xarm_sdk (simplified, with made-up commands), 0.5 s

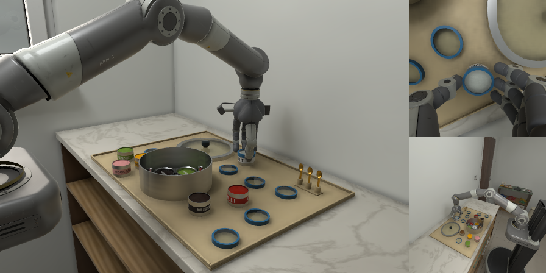R 783 61 914, 1 0 -100, 61 79 1, 56, tips 0 -40 176, 30 37 178, 0 39 178, -30 37 178. Base. Camera 25 -630 1300, 61 73 -32, 77 -64 1
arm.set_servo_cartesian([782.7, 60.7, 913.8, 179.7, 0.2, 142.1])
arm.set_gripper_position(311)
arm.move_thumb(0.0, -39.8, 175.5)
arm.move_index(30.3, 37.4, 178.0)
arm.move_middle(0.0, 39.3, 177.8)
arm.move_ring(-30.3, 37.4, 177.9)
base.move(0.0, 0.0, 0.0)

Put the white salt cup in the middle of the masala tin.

arm.set_servo_cartesian([745.4, 65.1, 982.9, 179.7, 0.2, 128.5])
arm.set_gripper_position(223)
arm.move_thumb(0.0, -33.7, 175.1)
arm.move_index(30.3, 34.3, 178.1)
arm.move_middle(0.0, 32.5, 177.3)
arm.move_ring(-30.3, 34.1, 177.9)
